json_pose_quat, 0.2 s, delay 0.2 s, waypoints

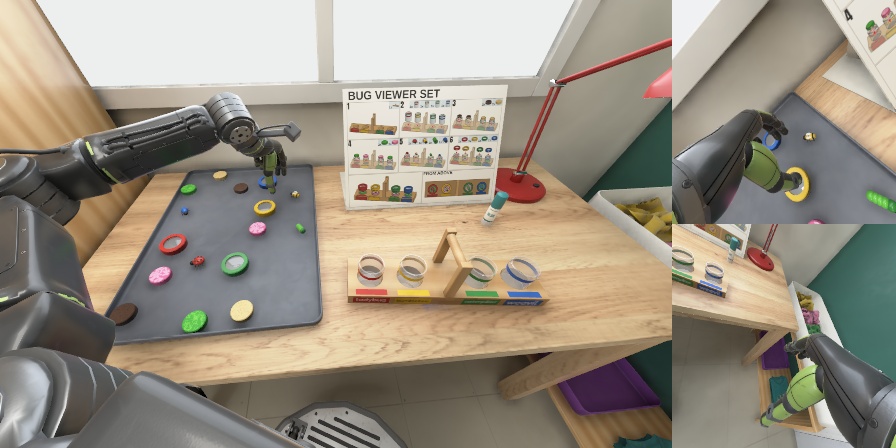R 194 -466 919, 0 0 -100, 99 -14 0, 96, tips 15 -12 123, 21 106 124, 4 106 125, -13 107 122, -28 104 102. L 542 352 827, 1 -1 -100, -97 -24 0, 63, tips 15 -8 124, 24 -86 125, 6 -86 126, -10 -40 66, -21 -39 60. Base. Head 20 45. Camera 96 27 1192, 67 24 -71, 34 -94 0
{"right": {"position": [0.194, -0.466, 0.919], "rotation": [0.000, -0.756, -0.655, -0.002], "gripper": 0.096, "thumb": [0.015, -0.012, 0.123], "index": [0.021, 0.106, 0.124], "middle": [0.004, 0.106, 0.125], "ring": [-0.013, 0.107, 0.122], "little": [-0.028, 0.104, 0.102]}, "left": {"position": [0.542, 0.352, 0.827], "rotation": [0.001, 0.787, -0.617, 0.004], "gripper": 0.063, "thumb": [0.015, -0.008, 0.124], "index": [0.024, -0.086, 0.125], "middle": [0.006, -0.086, 0.126], "ring": [-0.010, -0.040, 0.066], "little": [-0.021, -0.039, 0.060]}, "base": [0.000, 0.000, 0.000], "head": [0.348, 0.783]}

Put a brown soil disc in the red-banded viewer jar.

{"right": {"position": [0.195, -0.467, 0.919], "rotation": [0.000, -0.752, -0.659, -0.001]}, "left": {"position": [0.551, 0.465, 0.799], "rotation": [-0.003, 0.839, -0.544, 0.005]}}
